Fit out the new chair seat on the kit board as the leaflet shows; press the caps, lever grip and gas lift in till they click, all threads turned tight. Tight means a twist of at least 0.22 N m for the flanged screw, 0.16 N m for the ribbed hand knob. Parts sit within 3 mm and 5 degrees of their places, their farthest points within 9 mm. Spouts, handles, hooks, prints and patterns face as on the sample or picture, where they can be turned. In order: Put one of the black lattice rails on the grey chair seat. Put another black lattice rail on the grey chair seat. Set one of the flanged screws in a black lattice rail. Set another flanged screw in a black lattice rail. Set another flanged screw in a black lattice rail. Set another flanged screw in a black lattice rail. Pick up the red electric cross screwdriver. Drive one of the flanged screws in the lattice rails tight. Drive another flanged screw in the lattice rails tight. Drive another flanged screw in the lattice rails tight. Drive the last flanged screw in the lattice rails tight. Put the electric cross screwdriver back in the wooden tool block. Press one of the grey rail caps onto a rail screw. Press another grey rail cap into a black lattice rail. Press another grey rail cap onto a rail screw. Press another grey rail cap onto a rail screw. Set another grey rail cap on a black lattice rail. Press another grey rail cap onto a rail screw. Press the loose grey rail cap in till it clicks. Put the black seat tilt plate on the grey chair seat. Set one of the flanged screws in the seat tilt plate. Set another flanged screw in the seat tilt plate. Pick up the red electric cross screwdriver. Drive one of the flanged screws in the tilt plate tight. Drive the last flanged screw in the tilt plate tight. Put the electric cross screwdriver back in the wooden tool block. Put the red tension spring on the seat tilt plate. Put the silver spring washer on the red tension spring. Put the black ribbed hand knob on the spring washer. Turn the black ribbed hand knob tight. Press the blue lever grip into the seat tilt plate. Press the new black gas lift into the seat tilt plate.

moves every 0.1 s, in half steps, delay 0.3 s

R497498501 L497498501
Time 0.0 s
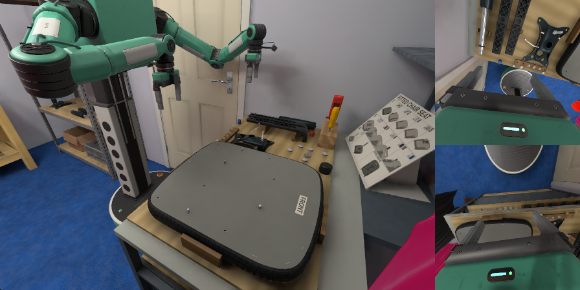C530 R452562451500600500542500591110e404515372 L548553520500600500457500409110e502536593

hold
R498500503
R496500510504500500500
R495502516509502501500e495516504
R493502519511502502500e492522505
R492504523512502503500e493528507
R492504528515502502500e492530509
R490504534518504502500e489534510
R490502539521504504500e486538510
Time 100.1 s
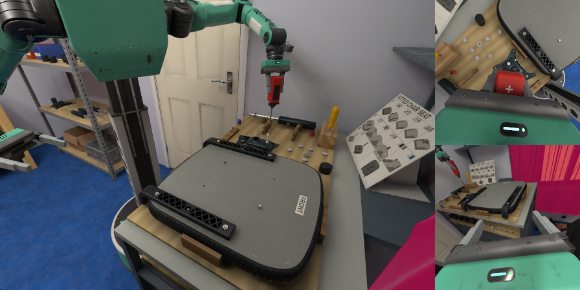C530 R383570369596525492491501400110e278537448 L561555462503594466400500491042e534475566

L445498489500538500500
L444496488500540500500
L444496488500540500500
L445496489500540500500
L445496489500540500500
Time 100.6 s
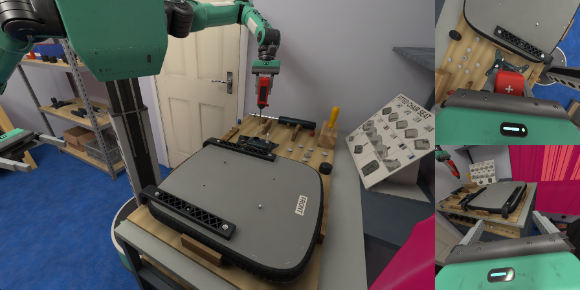C530 R383570369596525492491501400110e278537448 L547555458491594467404500527042e536476564

L445498489500540500500
L445498489500538500500
L447498490500538500500
L447496490500540500500
L447496490500540500500
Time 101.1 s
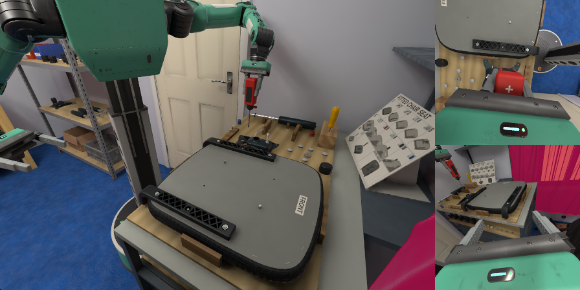C530 R383570369596525492491501400110e278537448 L533555455479594473420500560042e540480560

L447496490500538500500
L447498490500538500500
L447498490500540500500
L447496490500540500500
L447496490500538500500e523528456
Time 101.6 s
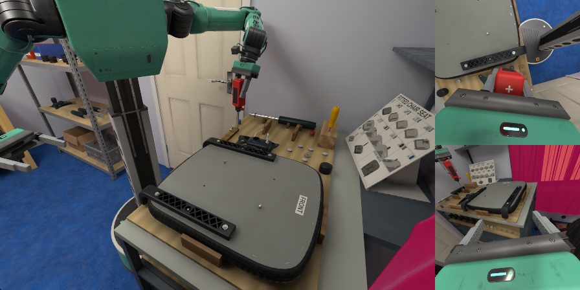C530 R383570369596525492491501400110e278537448 L521555453472594481444500583042e545486553

L447498490500538500500e524526451
L449502491500538500500
L453514492500536500500
L461524494499530502500
L475528498499518502500
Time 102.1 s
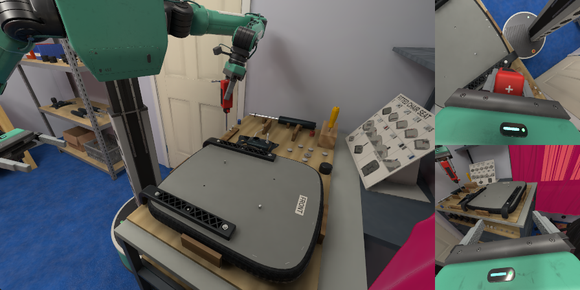C530 R383570369596525492491501400110e278537448 L506555450467594493480500598042e551494542

L490524501500506500500
L498512503
L499502502
L499498502
hold
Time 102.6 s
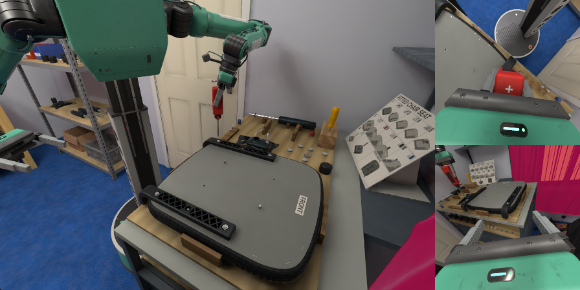C530 R383570369596525492491501400110e278537448 L498562448466594500502500600042e554502533

hold
hold
hold
L499498502
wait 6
L499504502
L498512499
L498514499
L497514501
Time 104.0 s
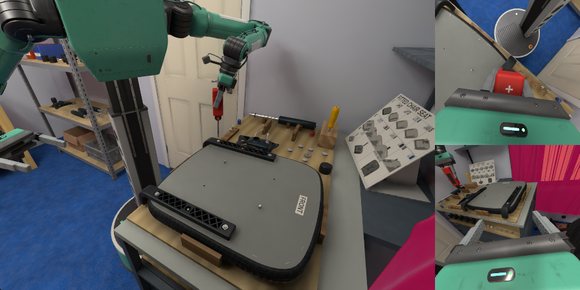C530 R383570369596525492491501400110e278537448 L498563448466594500501500600042e554502533

L498512503
L496510502
L499508502
hold
hold
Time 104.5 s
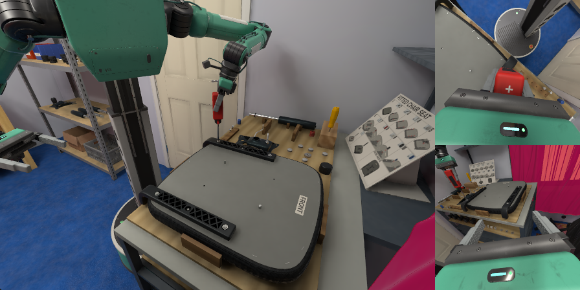C530 R383570369596525492491501400110e278537448 L498566448466594500501500600042e554503532

L499510502
hold
hold
hold
hold
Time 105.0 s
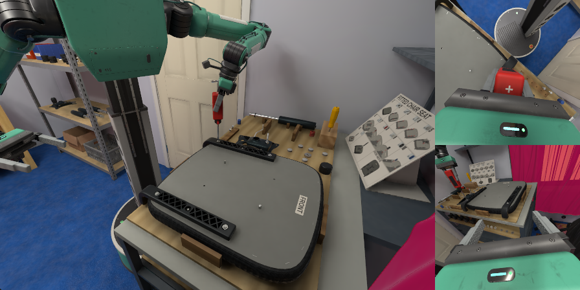C530 R383570369596525492491501400110e278537448 L498566448466594500501500600042e554503532

hold
hold
L499508502
L499508502
L499508502
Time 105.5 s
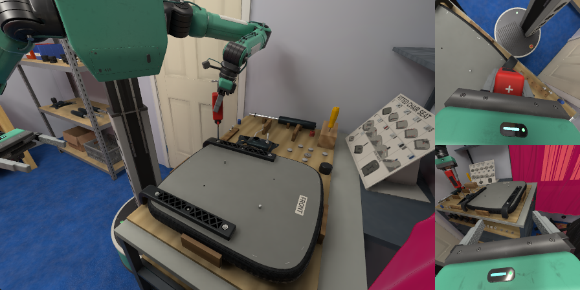C530 R383570369596525492491501400110e278537448 L498567448466594500501500600042e554503532

L499508502
hold
L499508502
hold
L499508502
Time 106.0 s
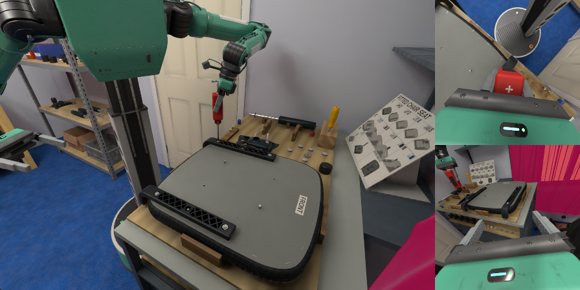C530 R383570369596525492491501400110e278537448 L498567448466594500501500600042e554504532

hold
L499508502
hold
L499508502
hold
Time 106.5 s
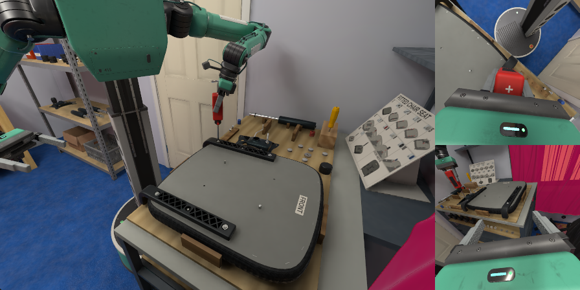C530 R383570369596525492491501400110e278537448 L498567448466594500501500600042e554504532

L499508502
hold
hold
hold
hold
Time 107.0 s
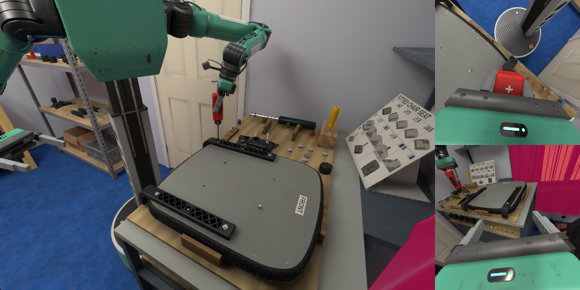C530 R383570369596525492491501400110e278537448 L498568448466594500501500600042e554504532

hold
hold
hold
hold
hold
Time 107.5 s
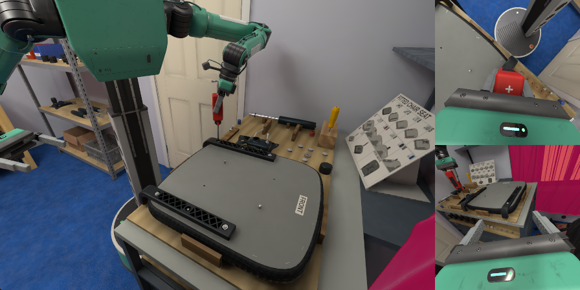C530 R383570369596525492491501400110e278537448 L498568448466594500501500600042e554504532

hold
hold
hold
L499504502
L499500502500502500500
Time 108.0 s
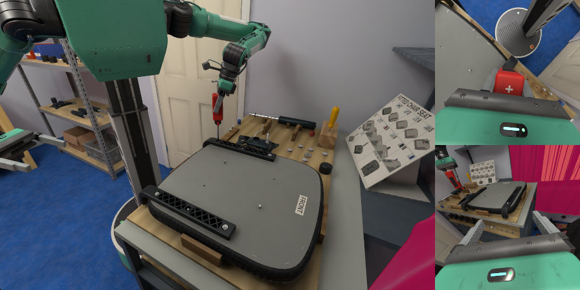C530 R383570369596525492491501400110e278537448 L498568448466594499500501600042e554504533

hold
L499496502
L499494502500500500500
L499492502
L499490502500498500500
hold
L497490501
hold
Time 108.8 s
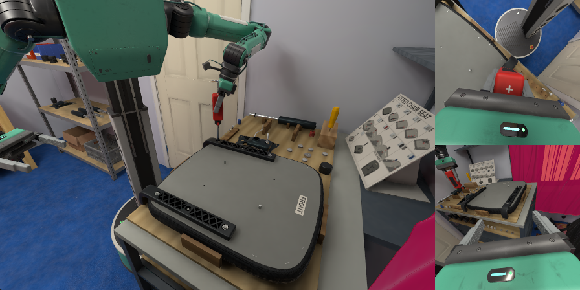C530 R383570369596525492491501400110e278537448 L498568448466594499499500600042e554504533

hold
hold
hold
L499486502
L497474501
L490464489500494500500
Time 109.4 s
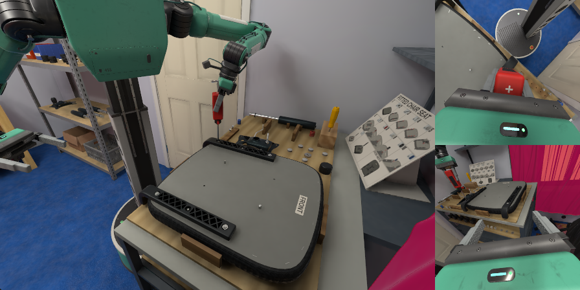C530 R383570369596525492491501400110e278537448 L498567448466594499498500600042e554503533

L480464471500486500500
L466472445500478500500
L454484426500470500500
L449492413498466499500
L446492409498464499500e507542388
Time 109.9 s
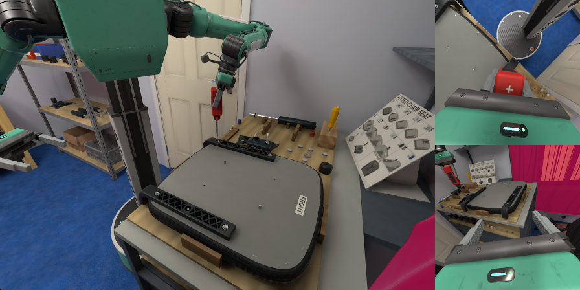C530 R383570369596525492491501400110e278537448 L497561445466594498494500600042e555503530

L445492408500462500500
L444492410500462500500
L445492411498462499500
L448492410497462501500
L448492410497462501500
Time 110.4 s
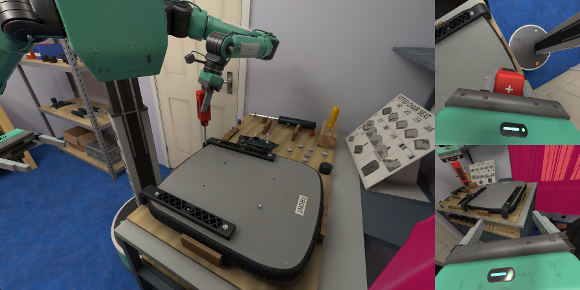C530 R383570369596525492491501400110e278537448 L484558422469594488464500593042e557515503

L448492410500462500500
L447492412500462500500
L447494412498462499500
L447494412498462499500
L449492413500462500500
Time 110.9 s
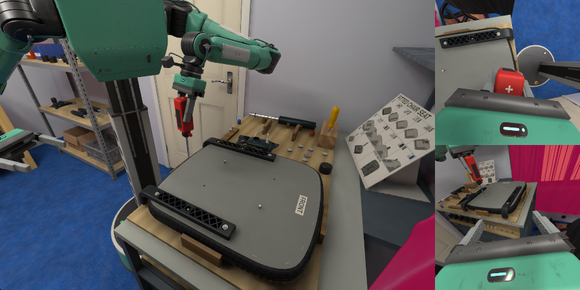C530 R383570369596525492491501400110e278537449 L470557398475594477434501575042e551524472

L454492416499464502500
L457496423497466501500
L466510441498474499500
L477522462498482499500
L491528485e485510490
